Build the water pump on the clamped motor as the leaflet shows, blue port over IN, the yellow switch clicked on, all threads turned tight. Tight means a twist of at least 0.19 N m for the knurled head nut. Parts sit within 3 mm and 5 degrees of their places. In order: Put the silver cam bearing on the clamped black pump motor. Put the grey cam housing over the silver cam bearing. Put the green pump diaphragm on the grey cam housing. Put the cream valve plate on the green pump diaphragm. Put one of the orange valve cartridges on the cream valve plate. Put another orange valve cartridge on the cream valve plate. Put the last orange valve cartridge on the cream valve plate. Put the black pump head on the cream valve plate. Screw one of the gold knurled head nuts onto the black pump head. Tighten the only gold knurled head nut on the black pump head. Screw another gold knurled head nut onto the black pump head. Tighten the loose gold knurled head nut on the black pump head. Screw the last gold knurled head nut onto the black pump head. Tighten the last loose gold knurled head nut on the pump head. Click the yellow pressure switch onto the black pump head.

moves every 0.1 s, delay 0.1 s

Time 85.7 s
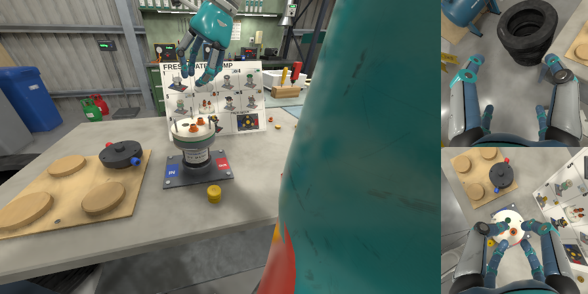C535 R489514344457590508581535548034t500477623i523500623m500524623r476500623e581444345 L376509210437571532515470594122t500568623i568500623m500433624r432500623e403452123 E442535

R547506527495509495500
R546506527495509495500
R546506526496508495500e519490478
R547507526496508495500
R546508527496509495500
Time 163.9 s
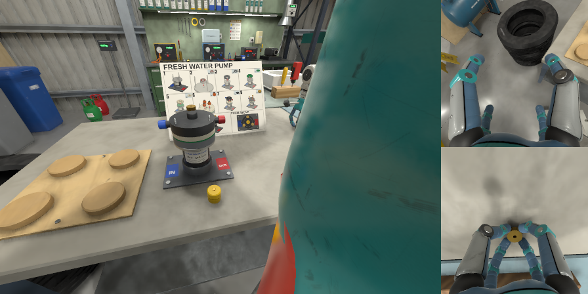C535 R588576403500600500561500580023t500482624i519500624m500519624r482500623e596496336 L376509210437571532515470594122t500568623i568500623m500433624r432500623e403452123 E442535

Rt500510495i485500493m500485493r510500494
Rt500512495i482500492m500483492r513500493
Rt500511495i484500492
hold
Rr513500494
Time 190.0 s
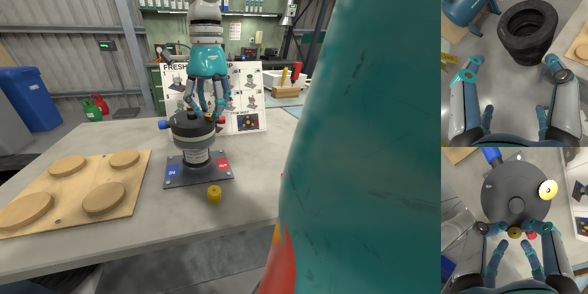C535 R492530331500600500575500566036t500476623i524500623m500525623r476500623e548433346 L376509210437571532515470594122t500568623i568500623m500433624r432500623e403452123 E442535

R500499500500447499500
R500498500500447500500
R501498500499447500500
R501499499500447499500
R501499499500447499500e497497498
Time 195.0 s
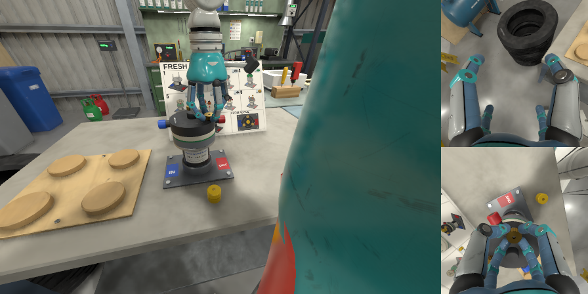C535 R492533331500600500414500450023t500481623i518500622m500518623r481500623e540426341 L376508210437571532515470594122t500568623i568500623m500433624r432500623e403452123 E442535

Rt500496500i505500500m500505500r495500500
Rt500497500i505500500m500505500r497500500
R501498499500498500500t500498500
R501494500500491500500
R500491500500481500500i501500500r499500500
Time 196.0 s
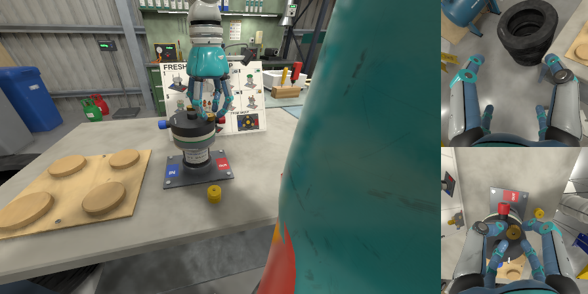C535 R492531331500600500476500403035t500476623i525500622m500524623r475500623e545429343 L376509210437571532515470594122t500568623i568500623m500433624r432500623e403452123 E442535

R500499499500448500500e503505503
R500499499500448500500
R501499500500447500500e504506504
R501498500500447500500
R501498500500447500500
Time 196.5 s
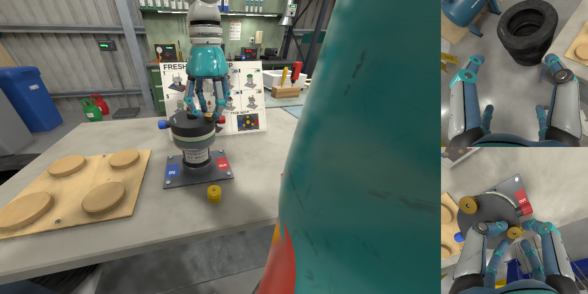C535 R492531331500600500561500421035t500476623i525500623m500524623r475500623e546431345 L376509210437571532515470594122t500568623i568500623m500433624r432500623e403452123 E442535

R501499499500447500500e502505502
R500499499500447500500
R500499500500447500500
R500499500500447500500e498497498
R501499500500447500500
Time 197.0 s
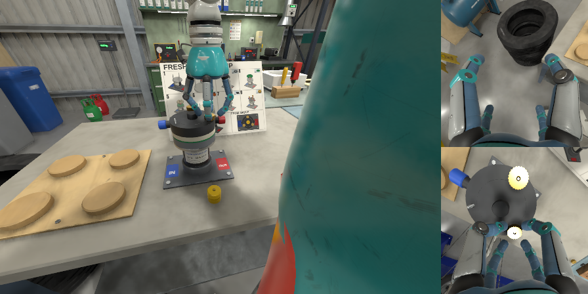C535 R492531331500600500598500519035t500476623i525500623m500524623r475500623e547432345 L376509210437571532515470594122t500568623i568500623m500433624r432500623e403452123 E442535

R501498499500448500500
R501498499500447500500
R501499500500447500500
R500499500500447500500e498498499
R500499500500447500500
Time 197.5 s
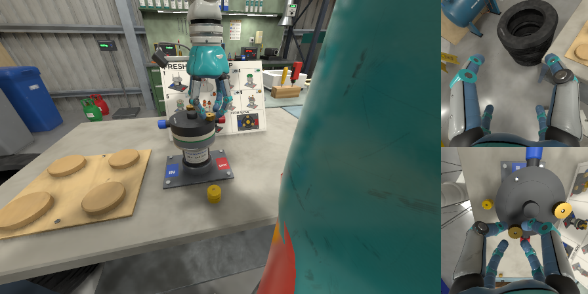C535 R492530331500600500546500589035t500476623i525500623m500524623r475500623e548432346 L376509210437571532515470594122t500568623i568500623m500433624r432500623e403452123 E442535

R500499500500447499500
R501499500500447499500
R501499500500448500500
R501499499500448500500e499499499
R501499499500447500500
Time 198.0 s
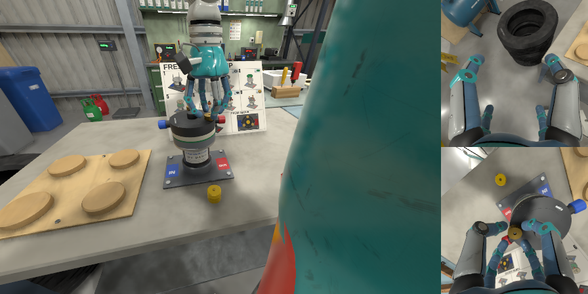C535 R492530332500600500450500586035t500476623i525500623m500524623r475500623e547432346 L376509210437571532515470594122t500568623i568500623m500433624r432500623e403452123 E442535

R500498500500447500500
R500498500500447500500
R501500500500450500500t500504500i494500499m500495500r504500500
R501505499500463499500t500509500i494500499m500490500r510500500
R500507499500477500500t500504500i495500500m500495500
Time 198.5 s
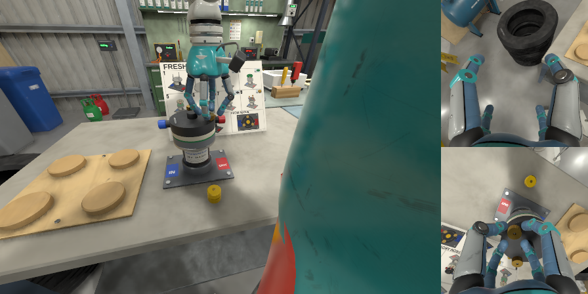C535 R492530331500600500400500505034t500477623i524500623m500524623r476500623e548433346 L376509210437571532515470594122t500568623i568500623m500433624r432500623e403452123 E442535

R500504500500489500500t500504500i496500500m500495500r504500500
R501501500t500503500i496500500m500499500r499500500
Rt500501500i499500500m500498499r502500499
R501499499500500500500t500504498i494500497m500491496r509500496
R501499499500505500500t500507496i489500494m500486493r515500493
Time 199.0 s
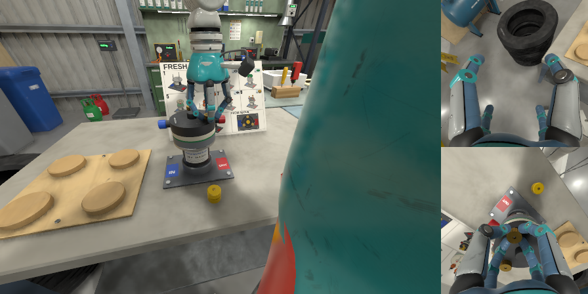C535 R492533332500600500401500484022t500483623i517500623m500518623r482500623e546433346 L376509210437571532515470594122t500568623i568500623m500433624r432500623e403452123 E442535

R501499499500524500500t500509495i487500493m500484492r516500492e501501501
R501498499500543500500i488500494r515500493
R501498499500551501500i488500494r516500492
R501498499501552501500t500510495i486500493m500482491r517500491
R501498499500552500500t500511494i484500491m500481489r519500490e498498499
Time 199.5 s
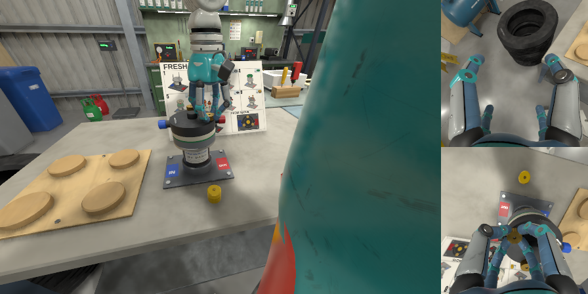C535 R492533331500600500411500546019t500484622i516500622m500517623r484500622e546433346 L376509210437571532515470594122t500568623i568500623m500433624r432500623e403452123 E442535

R501498499500552500500t500512494i483500491m500480489r520500489
R501498499500553500500
R501498499500553501500
R501498499500552501500
R501498499500552500500e498497498
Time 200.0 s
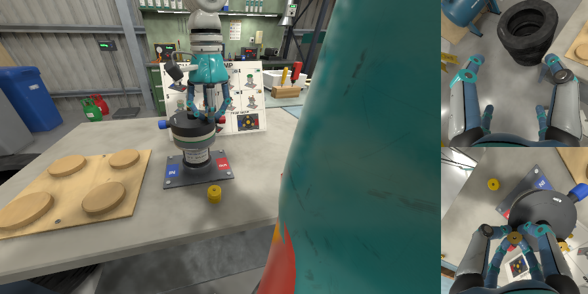C535 R492533331500600500500500600019t500485622i516500622m500516622r484500622e544430344 L376509210437571532515470594122t500568623i568500623m500433624r432500623e403452123 E442535

R501498499500552500500
R501498499500552501500
R501498499500552501500
R501498499500553500500
R501498499500553500500e500500500
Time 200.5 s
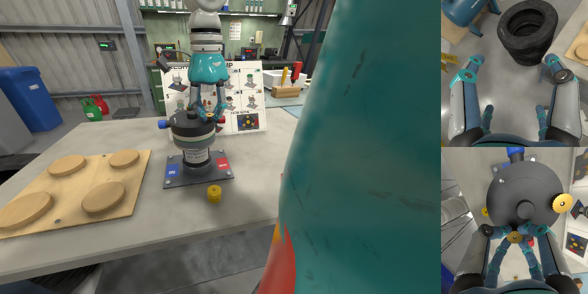C535 R492533331500600500584500555018t500484622i516500622m500516622r484500622e541427342 L376509210437571532515470594122t500568623i568500623m500433624r432500623e403452122 E442535

R501498499501552500500e503503503
R501498499500552500500
R501498499500553500500e499498499
R501498499500553500500e502501501
R501498499500552501500
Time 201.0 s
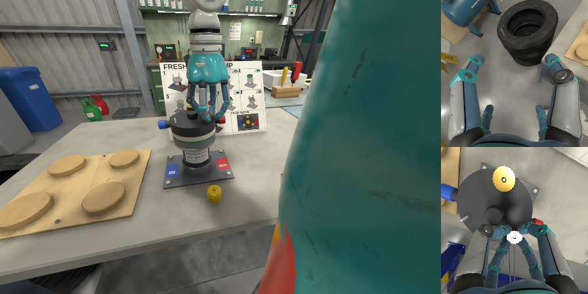C535 R492533332500600500592500460018t500484622i516500622m500516622r484500622e542428343 L376509210437571532515470594122t500568623i568500623m500433624r432500623e403452123 E442535

R501498499501552501500e499498499
R501498499501553500500e502503502
R501498499500553500500
R501498499500550500500
R501498499500540500500
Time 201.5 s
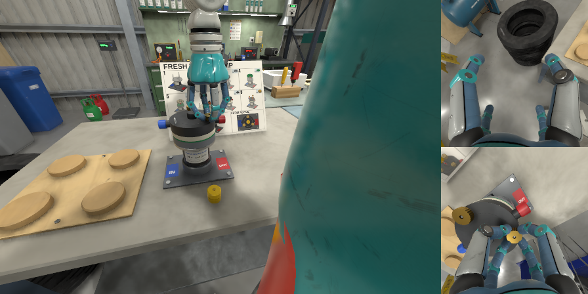C535 R492533331500600500519500402018t500484622i516500622m500515622r484500622e541427342 L376509210437571532515470594122t500568623i568500623m500433624r432500623e403452122 E442535

R501498499500529500500e503502502
R501498500500520500500e508507506
R501498500500515500500
R501498500500509500500
Rt500514492m500482490r519500490
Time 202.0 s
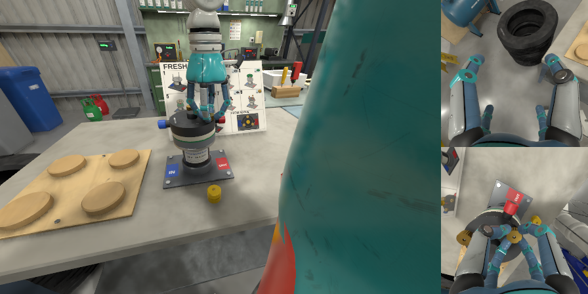C535 R492533331501600500485500401019t500483623i516500622m500515622r484500622e542429343 L376509210437571532515470594122t500568623i568500623m500433624r432500623e403452123 E442535

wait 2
Rt500509495i488500494m500487493r514500493
Rt500503499i496500499m500496499r504500499
Rt500499500i501500500m500501500r499500500
Rt500498500i502500500m500502500r498500500
Rt500497499i503500499m500503499r497500499
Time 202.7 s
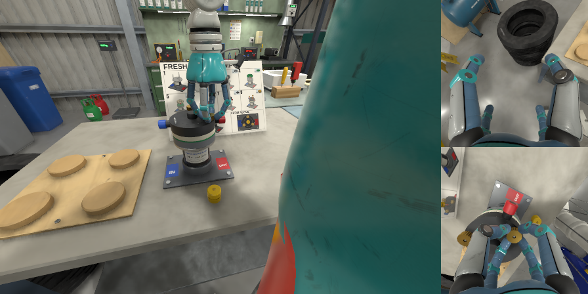C535 R492533332500600500484500401022t500482623i518500623m500517623r482500623e542428343 L376509210437571532515470594122t500568623i568500623m500433624r432500623e403452123 E442535

R501499499t500496500i504500500m500505500r496500500
Rt500495500i505500500m500506500r494500500
Ri504500501
Ri503500501
Ri502500501
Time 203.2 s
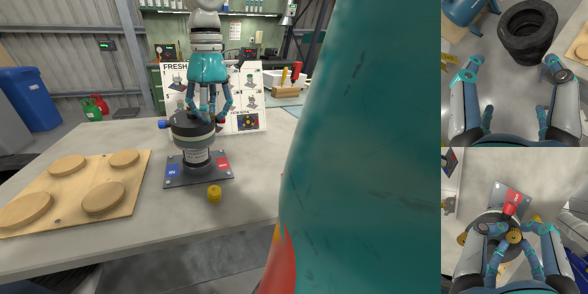C535 R492533331501600500483500401034t500476623i523500622m500523623r476500623e542428343 L376509210437571532515470594122t500568623i568500623m500433624r432500623e403452123 E442535

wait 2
Ri501500500
hold
R500498500
R500493500
R499487501501499501500
R495482502503495504500
R490479504505491507500
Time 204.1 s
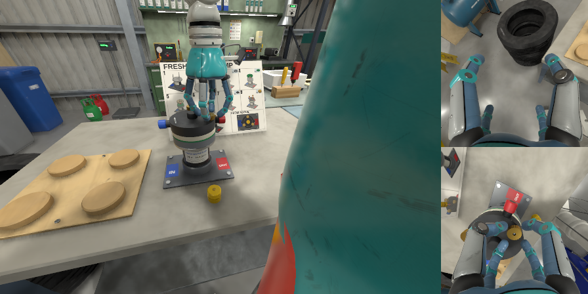C535 R491529332499600501485501401035t500476623i525500623m500524623r475500623e545427342 L376509210437571532515470594122t500568623i568500623m500433624r432500623e403452123 E442535

R486480506508488509500
R483483506510486510500
R481485507511486510500
R481486507512486510500
R481486507513486509500e501498499
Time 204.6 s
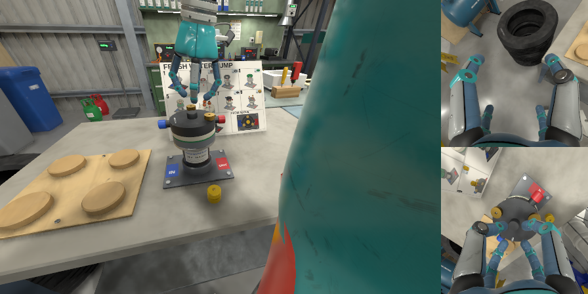C535 R482520336480597516508517402035t500476623i525500623m500524623r475500623e549424340 L376509210437571532515470594122t500568623i568500623m500433624r432500623e403452123 E442535

R481486507513486509500e502504503
R481487507514486509500e502506505
R481487508514487508500e498503502
R480487508515487507500e494500500
R479488507516488507500
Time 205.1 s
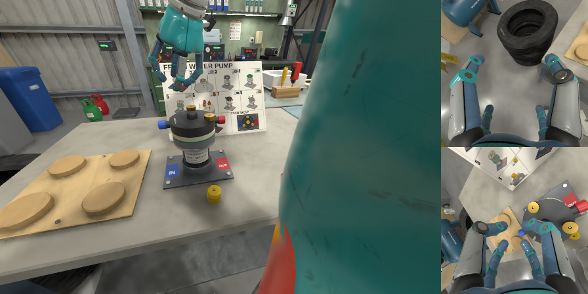C535 R470513340459586531527544415035t500476623i525500623m500524623r475500623e548425341 L376509210437571532515470594122t500568623i568500623m500433624r432500623e403452123 E442535

R481490507515489507500
R483491507514490506500
R488492505510493504500
R493494502506496502500
R497497501503498501500
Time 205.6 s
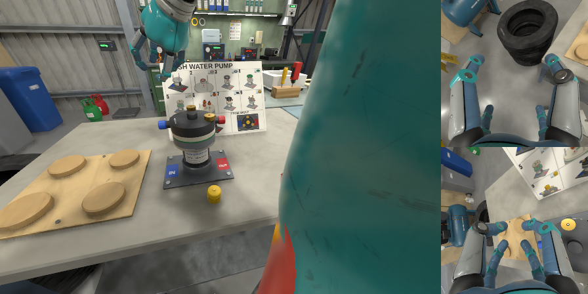C535 R461509344445572542535566434035t500476623i525500623m500524623r475500623e544426341 L376509210437571532515470594122t500568623i568500623m500433624r432500623e403452123 E442535

hold
hold
hold
hold
B500500499
B500500492
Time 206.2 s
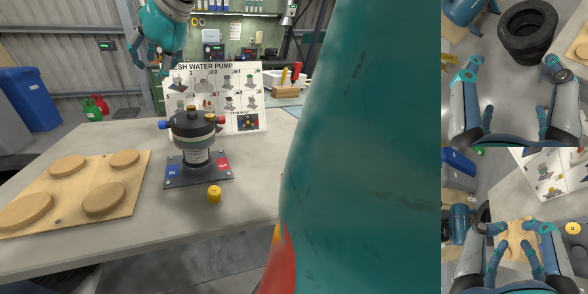C535 R460509344444571542536567435035t500476623i525500623m500524623r475500623e544426341 L376509210437571532515470594122t500568623i568500623m500433624r432500623e403452123 E442535

B500500478
B500500463
R502499500 L501498501 B500499451
B500497441
R501499500 B500496432
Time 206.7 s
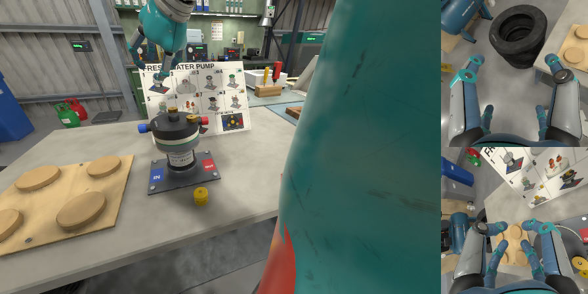C535 R461509344444571542536567435035t500476623i525500623m500524623r475500623e544426342 L376509210437571533515470594122t500568623i568500623m500433624r432500623e403452123 E442535

B500495428
R501499500 L501499500 B500492428
B500490430
R500499501 B499488436
L500499500 B499486445
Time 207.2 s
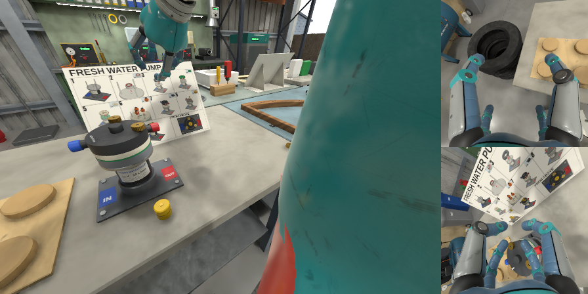C535 R461509344444571542536567435035t500476623i525500623m500524623r475500623e545426341 L376509210437571532515470594122t500568623i568500623m500433624r432500623e403452123 E442535

B499484456
B498482470
R499499500 L500499499 B497481482
hold
hold
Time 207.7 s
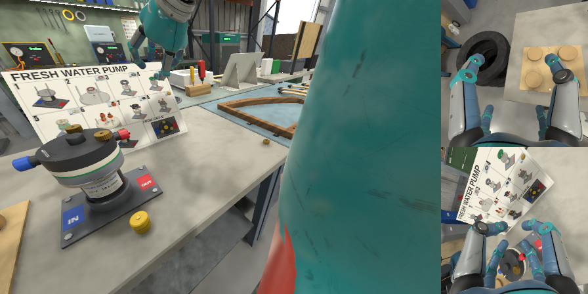C535 R461509344444571542536567435035t500476623i525500623m500524623r475500623e545426341 L376509210437571532515470594122t500568623i568500623m500433624r432500623e404452123 E442535

R501499499
hold
hold
hold
hold
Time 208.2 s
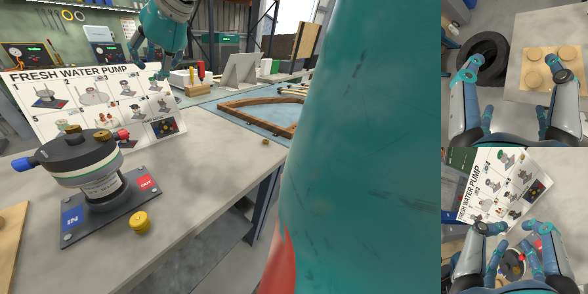C535 R461509344444571542536567435035t500476623i525500623m500524623r475500623e544426341 L376509210437571532515470594122t500568623i568500623m500433624r432500623e403452123 E442535

hold
hold
B500500500
E512501
E539505
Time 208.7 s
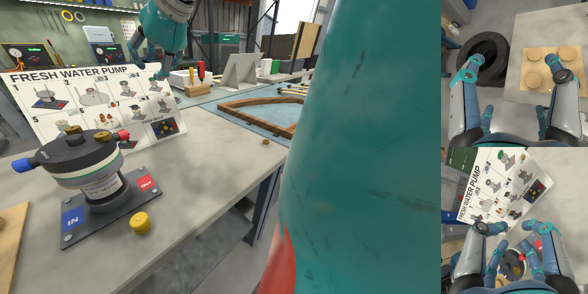C535 R462509345444571543535567435035t500476623i525500623m500524623r475500623e546426341 L376509211438571533516470594122t500568623i568500623m500433624r432500623e402452124 E443535

E572509
E598512
E608513
E598511
E570508
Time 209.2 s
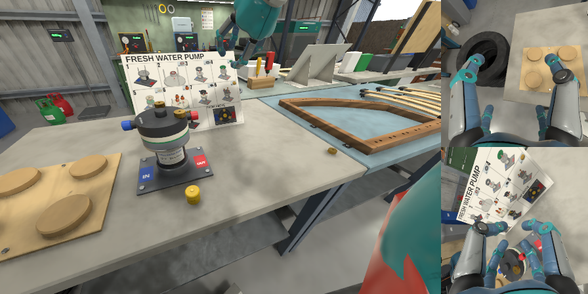C538 R520507349470571564501567426035t500476623i525500623m500524623r475500623e592425307 L383508269460571558557470576122t500568623i568500623m500433624r432500623e366451179 E470538

hold
hold
hold
hold
hold
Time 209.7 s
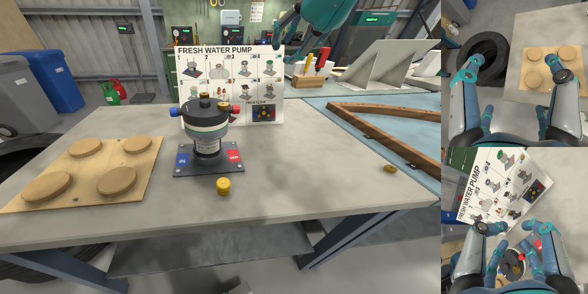C539 R536507345479571567492567426035t500476623i525500623m500524623r475500623e602424294 L389507284468571563567470568122t500568623i568500623m500433624r432500623e361450198 E477539

hold
R501499499t500498500i501500500m500502500r498500500
R504500499500498498500i502500500
R508500497500495494500
R515501495499490489500
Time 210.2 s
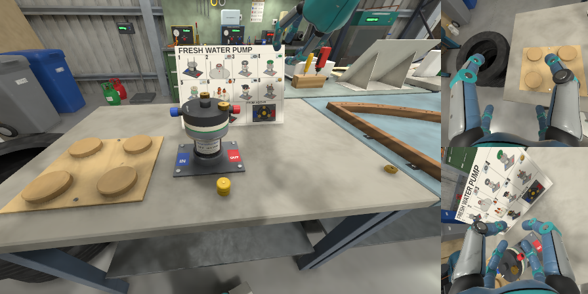C539 R537507344479572566497567426038t500474623i526500623m500526623r474500623e603424293 L389507284468571563567470568122t500568623i568500623m500433624r432500623e361450198 E477539

R522503493499485485500e520503489
R528505491499481482500e528508487
R531507490499478480500
R531508491498476480500
R531509491498476480500
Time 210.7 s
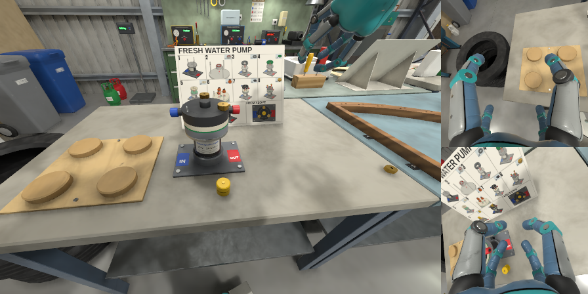C539 R552511340482580557545558433039t500474623i527500623m500526623r474500623e616427286 L389507284468571563567470568122t500568623i568500623m500433624r432500623e360450198 E477539

R531510491498475481500
R531511490498475481500
R530511491498474482500e518509485
R529512491497474482500e508497487
R529513491497474483500e494483490
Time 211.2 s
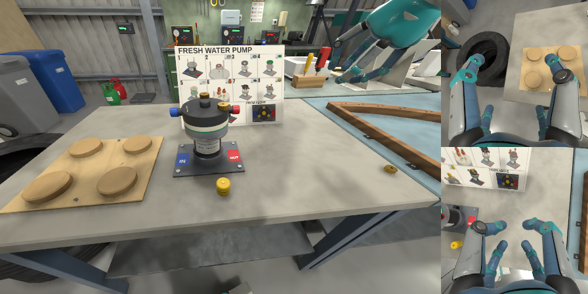C539 R567518335484587547584537460039t500474623i527500623m500526623r474500623e626431279 L389507284468571563567470568122t500568623i568500623m500433624r432500623e360450198 E477539

R530514491497473484500e485476494
R529515491496472485500e483478499
R528516491496472486500
R528516491496472487500e495496502
R528517491496472487500e500502503
